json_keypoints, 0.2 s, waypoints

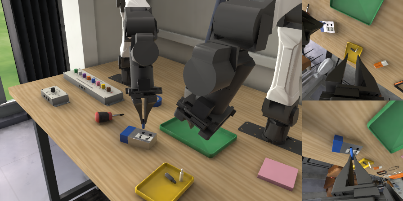R 326 28 66, 23 29 -93, -75 66 3, 7. L 350 213 134, 7 -35 -93, -9 93 -35, 26. Camera 783 451 445, -67 -58 -46, -66 75 2
{"right": {"points": [298.2, -7.3, 177.9, 335.5, 19.0, 66.1, 315.5, 36.7, 66.8]}, "left": {"points": [341.5, 254.8, 245.8, 348.3, 234.4, 125.6, 352.4, 191.8, 141.7]}}

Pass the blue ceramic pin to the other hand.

{"right": {"points": [297.0, -6.4, 176.9, 332.7, 21.9, 65.4, 317.8, 35.2, 65.8]}, "left": {"points": [342.2, 254.7, 246.4, 348.1, 233.5, 126.3, 352.7, 191.1, 142.6]}}
